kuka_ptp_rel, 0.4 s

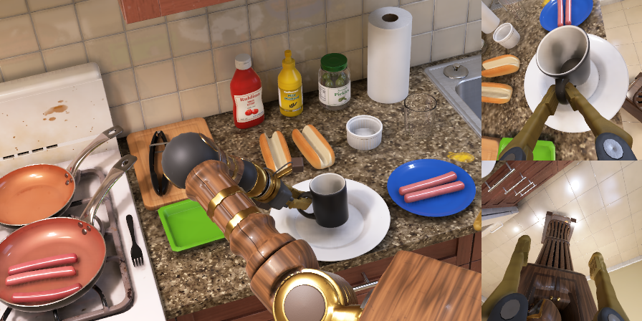R joints 135 6 70 99 133 74 -102, 364 34 329, 0 0 -100, 0 -100 0, 100. L joints 132 62 -1 86 27 -23 -116, 510 500 101, 61 -33 -72, -55 -83 -8, 5. Torso joints 529. Camera -622 -101 1291, 64 42 -64, 48 -87 -9

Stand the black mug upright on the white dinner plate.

R: PTP_REL {A1 -0.05, A2 -0.05, A3 -0.02, A4 -0.10, A5 0.00, A6 0.03, A7 -0.05}
L: PTP_REL {A1 -3.43, A2 1.97, A3 4.36, A4 0.34, A5 -0.67, A6 5.06, A7 -3.81}
L: GRIP(0.0)
